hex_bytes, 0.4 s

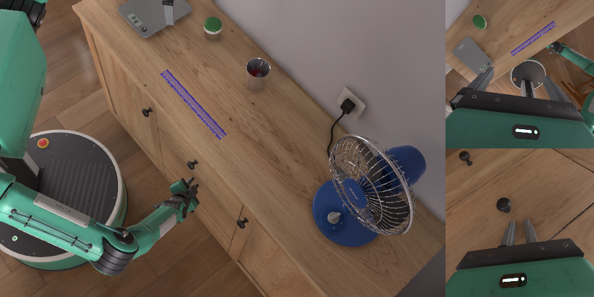R -14 1569 608, 30 63 72, -55 -50 66, 21. L -72 876 830, 0 100 0, -9 0 -100, 110. Camera 1714, 6 90 43, 100 -6 0

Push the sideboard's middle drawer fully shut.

8A98097498017FF801D0E800807801800800802000
